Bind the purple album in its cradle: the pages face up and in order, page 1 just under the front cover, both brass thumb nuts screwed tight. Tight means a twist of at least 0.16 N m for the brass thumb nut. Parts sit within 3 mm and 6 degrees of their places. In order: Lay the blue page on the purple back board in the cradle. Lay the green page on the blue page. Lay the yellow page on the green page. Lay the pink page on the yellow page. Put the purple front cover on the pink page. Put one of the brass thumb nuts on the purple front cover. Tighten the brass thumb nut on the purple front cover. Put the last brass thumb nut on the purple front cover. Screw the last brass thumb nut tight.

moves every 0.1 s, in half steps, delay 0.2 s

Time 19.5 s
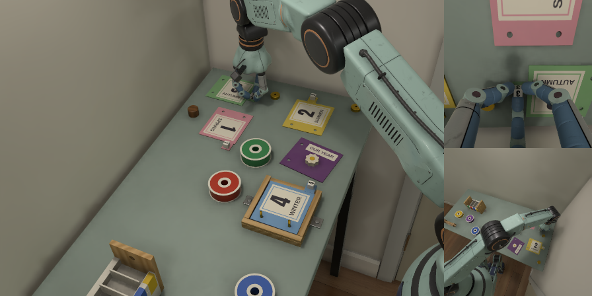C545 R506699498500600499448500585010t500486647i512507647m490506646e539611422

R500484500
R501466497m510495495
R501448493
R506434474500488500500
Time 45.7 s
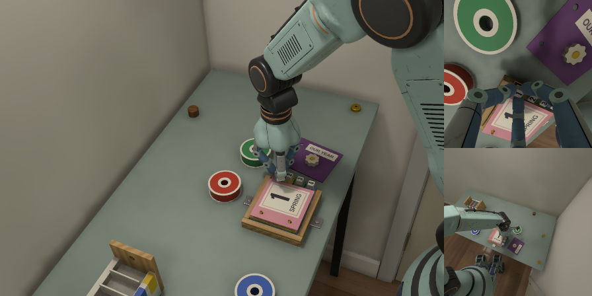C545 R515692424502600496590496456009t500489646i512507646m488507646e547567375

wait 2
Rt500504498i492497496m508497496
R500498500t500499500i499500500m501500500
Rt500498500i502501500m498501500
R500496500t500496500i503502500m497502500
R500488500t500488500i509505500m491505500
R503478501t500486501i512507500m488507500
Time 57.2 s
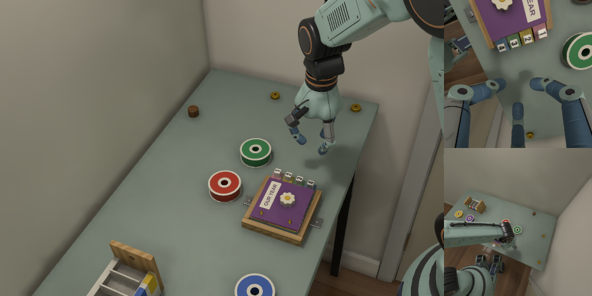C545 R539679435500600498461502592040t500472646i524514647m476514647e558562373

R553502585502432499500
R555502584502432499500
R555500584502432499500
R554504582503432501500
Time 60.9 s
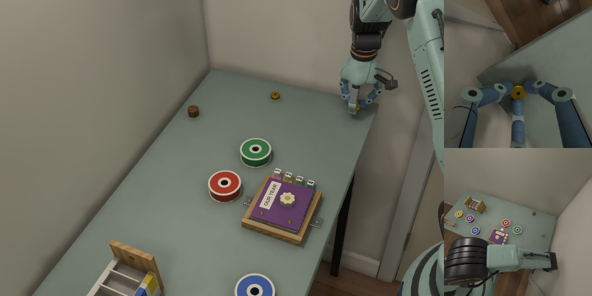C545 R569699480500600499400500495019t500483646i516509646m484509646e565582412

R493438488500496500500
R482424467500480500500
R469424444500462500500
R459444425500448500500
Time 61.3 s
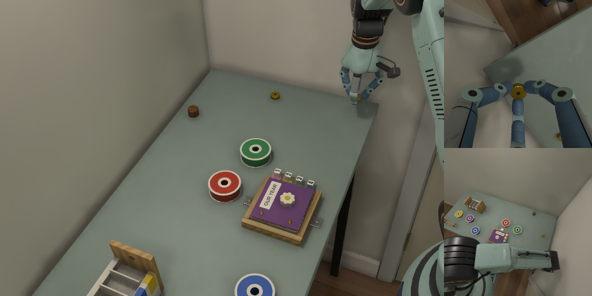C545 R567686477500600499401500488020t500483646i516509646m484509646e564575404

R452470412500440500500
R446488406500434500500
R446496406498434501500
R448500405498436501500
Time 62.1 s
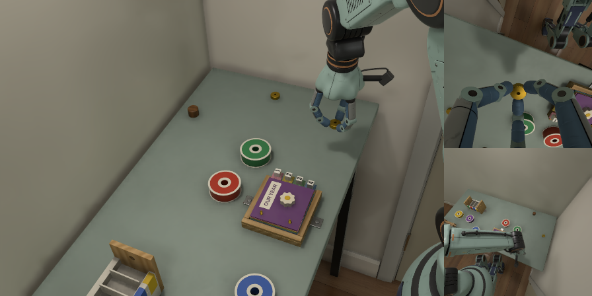C545 R545678438501600501451501413020t500483646i516509646m484509646e560561371

R449500407498436501500
R449500407498436501500
R446500406498436501500
R446500406498436501500
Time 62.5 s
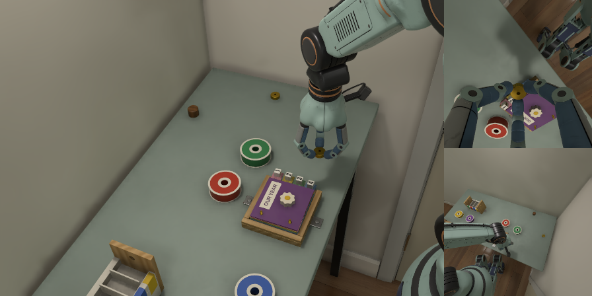C545 R534678418501600501498501400019t500483646i516509646m484509646e562558358

R450500409498436501500
R455504418498444501500
R461508433498454501500
R470512450497466499500
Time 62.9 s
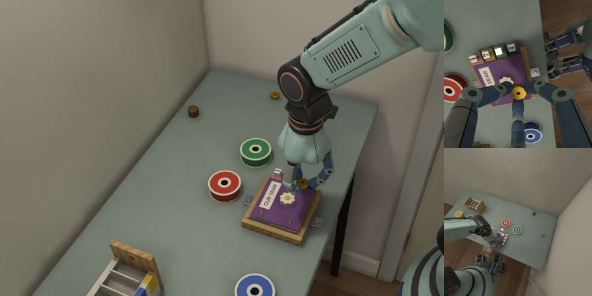C545 R524678401501600501539501408019t500483646i516509646m484509646e566557352

R480516468498478501500
R490512485498490501500
hold
hold
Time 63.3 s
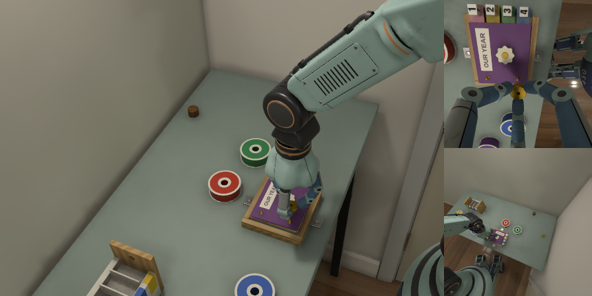C545 R518681391501600501559500419019t500483646i516509646m484509646e566557352

hold
hold
hold
R500504500
R498510501
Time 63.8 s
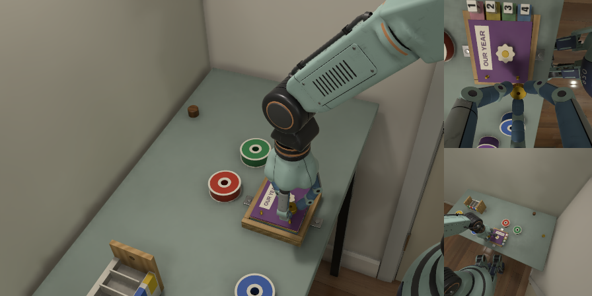C545 R518681391501600500559500419019t500483646i516509646m484509646e565557352

R498512501
R498512501
R500510500
R500510500
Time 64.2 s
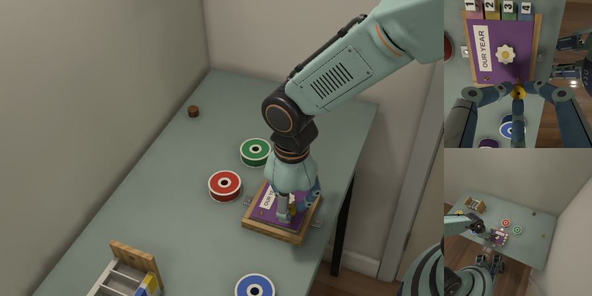C545 R518684391501600500559500419019t500483646i516509646m484509646e564558353

R500512500
R500512500
R500512500
R500510500
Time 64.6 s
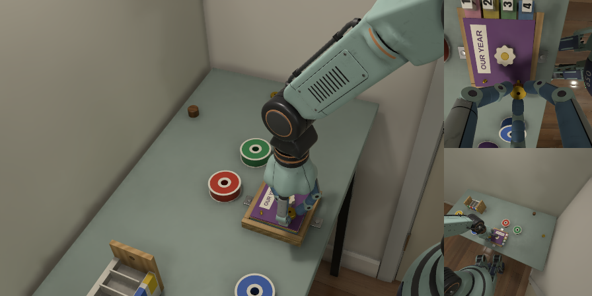C545 R518686391501600500559500419019t500483646i516509646m484509646e562558354

R500510500
R500510500
R500510500
R500510500
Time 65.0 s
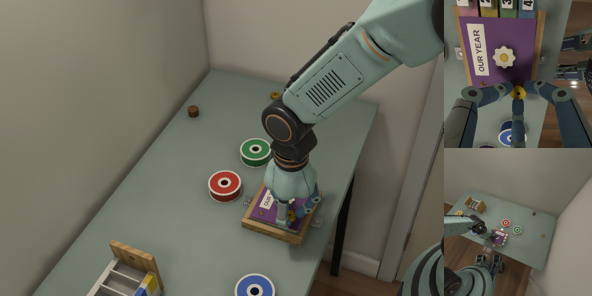C545 R518689391501600500559500419019t500483646i516509646m484509646e560559355

R500508500
R500506500
R500506500
R500506500
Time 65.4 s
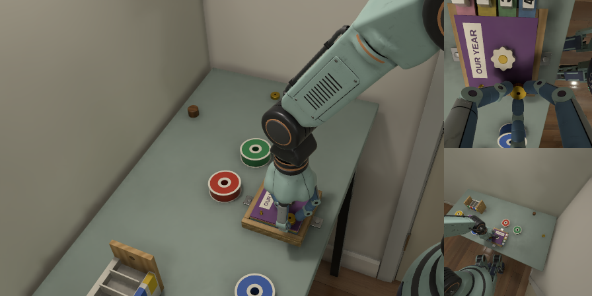C545 R518690391501600500559500419019t500483646i516509646m484509646e559559356

R500506500
R500500500
hold
hold
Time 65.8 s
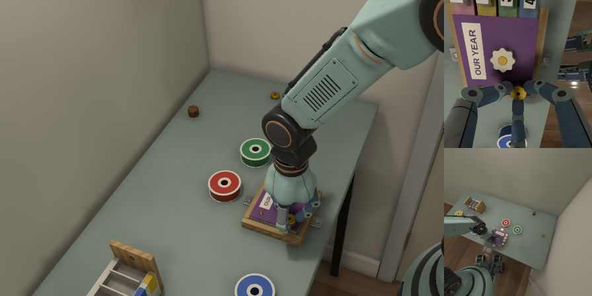C545 R518691391501600500559500419019t500483646i516509646m484509646e558559357

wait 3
R501500502500504500500
R501500502500510500500i490493494m511494494
R501500502500518500500i489493494
R501500502500532500500
R501500502500562500500
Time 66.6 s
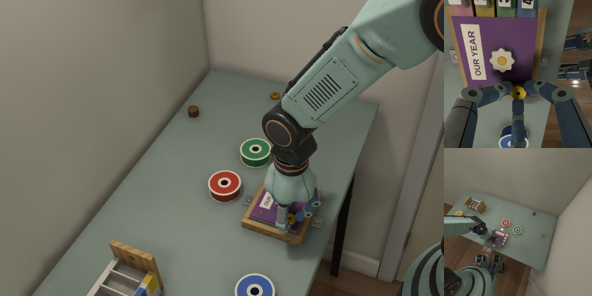C545 R518691391501600500554500416019t500483646i516508646m484509646e558559357

R500500500500592500500
R500500500500604500500
R500500500500608500500
R500500500500608500500
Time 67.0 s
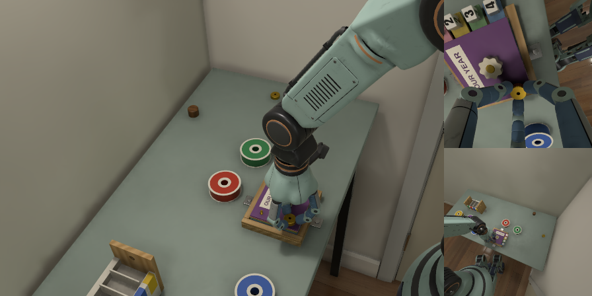C545 R518691391501600500504500400019t500483646i516508646m485509646e558559357

R500500500500608500500
R500500500500608500500i489495494m510493495
R500500500500606500500
R499500503500606500500
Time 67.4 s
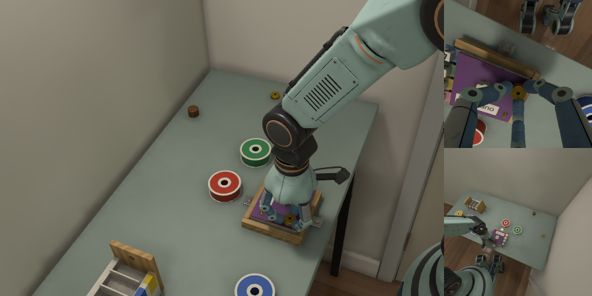C545 R518691391501600500430501429019t500483646i516508646m485509646e558559357

R499500503500608500500
R500500500501608502500
R500500500501608502500
R501500502498608501500
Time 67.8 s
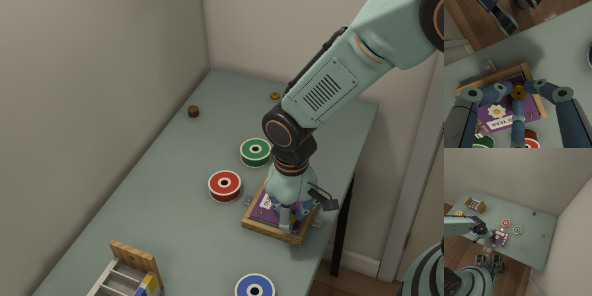C545 R518691391501600500400501501019t500483646i516509646m485509646e558559356

R501500502498608501500
R500500500500608500500
R500502500500608500500
R501502502500608500500
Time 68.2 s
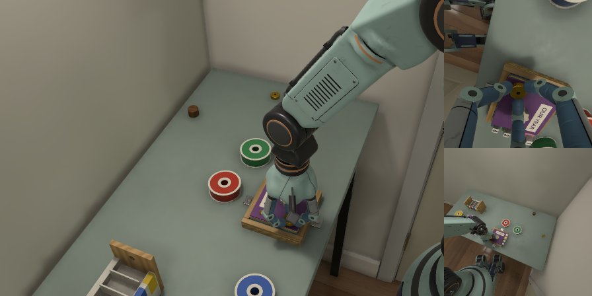C545 R518691391501600500425500566019t500483646i516508646m485509646e558559357

R501500502500608500500
R500500500500608500500t500508497i488495495m508494496
R500500500500608500500
R501500502500608500500
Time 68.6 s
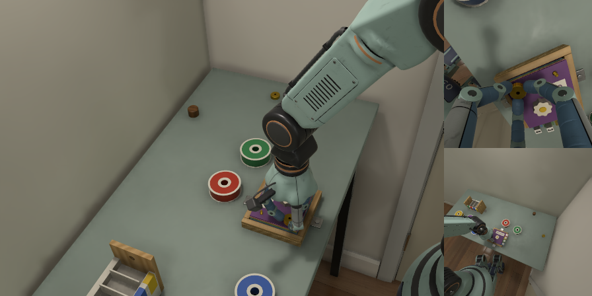C545 R518691391501600500507500600019t500482646i516508646m485508646e558559357

R501502502500608500500
R500502500501606502500
R500500500501608502500i490496495m510495495
R500500500500608500500
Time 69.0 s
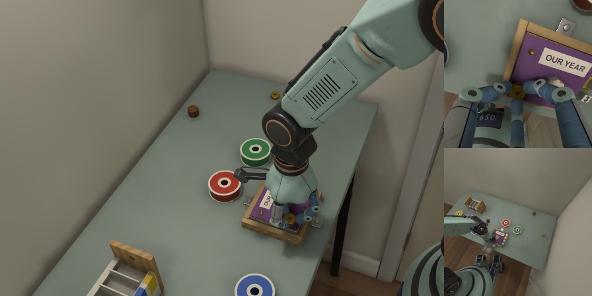C545 R518691392501600500577499564019t500482647i515508646m484508646e558559357

R500502500500608500500
R500502500500608500500
R500500500500600500500t500509496i491494495
R500502500500562500500
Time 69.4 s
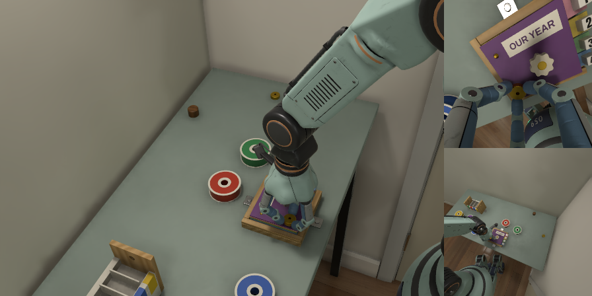C545 R518691391500600500599500488019t500482647i515509646m484508646e558559357

R500502500500522500500
hold
hold
R501498502500494500500t500506497i493496496m508495496
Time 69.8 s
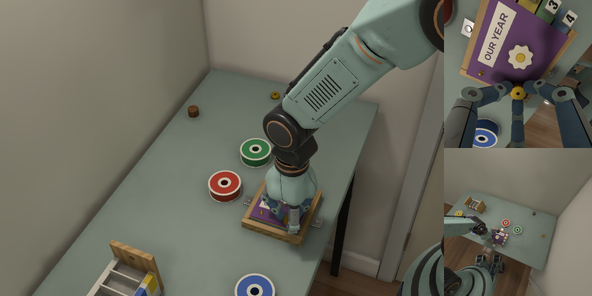C545 R518691391500600500588500452019t500483646i515508646m484509646e558559357

R501496502500488500500t500502499i497499499m503498499
R500498500500480500500t500499500i501500500m499501500
R500498500500468500500t500497500i503501500m498502500
R500498500500438500500t500496500i504502500m497503500
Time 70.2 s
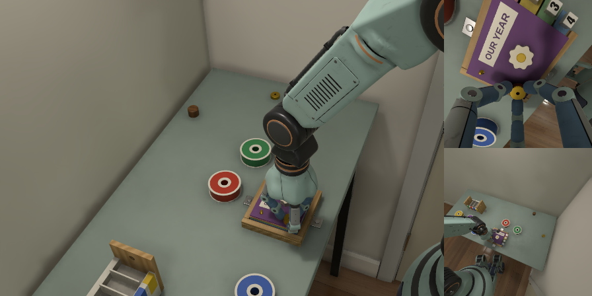C545 R518691392500600500590500457021t500482646i515509646m483508646e558559356

R500498500500408500500
R500500500500396500500t500497500i502501500
R500500500502394499500i501501500
R500500500502392499500i501501500
